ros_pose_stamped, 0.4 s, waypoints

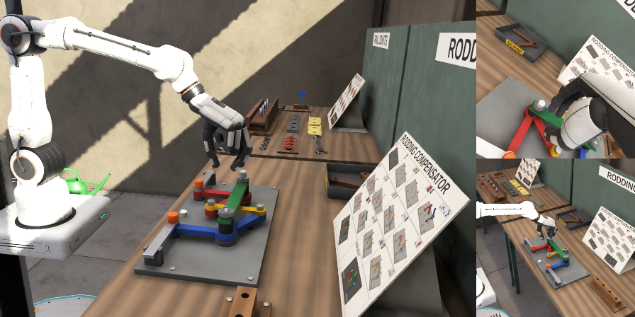R 618 5 1000, 1 0 -100, 100 -4 1, 32, tips 21 40 177, 34 93 179, 9 93 178, -14 59 90, -30 56 83. Base. Camera 794 -997 1341, -13 94 -31, 99 15 2
pose: {position: {x: 0.6179, y: 0.0054, z: 0.9995}, orientation: {x: 0.719, y: 0.695, z: 0.003, w: 0.002}}
gripper: {position: 0.0318}
thumb: {thumb_x: 0.0208, thumb_y: 0.0399, thumb_z: 0.1769}
index: {index_x: 0.0340, index_y: 0.0931, index_z: 0.1785}
middle: {middle_x: 0.0087, middle_y: 0.0929, middle_z: 0.1784}
ring: {ring_x: -0.0142, ring_y: 0.0594, ring_z: 0.0902}
little: {little_x: -0.0304, little_y: 0.0555, little_z: 0.0827}
base: {forward: 0.0000, left: 0.0000, turn_left: 0.000}

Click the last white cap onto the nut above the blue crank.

pose: {position: {x: 0.5402, y: -0.0530, z: 0.9914}, orientation: {x: 0.719, y: 0.695, z: -0.001, w: 0.000}}
gripper: {position: 0.0320}
thumb: {thumb_x: 0.0209, thumb_y: 0.0396, thumb_z: 0.1770}
middle: {middle_x: 0.0087, middle_y: 0.0930, middle_z: 0.1784}
ring: {ring_x: -0.0143, ring_y: 0.0578, ring_z: 0.0936}
little: {little_x: -0.0298, little_y: 0.0558, little_z: 0.0850}
base: {forward: 0.0001, left: -0.0002, turn_left: 0.000}
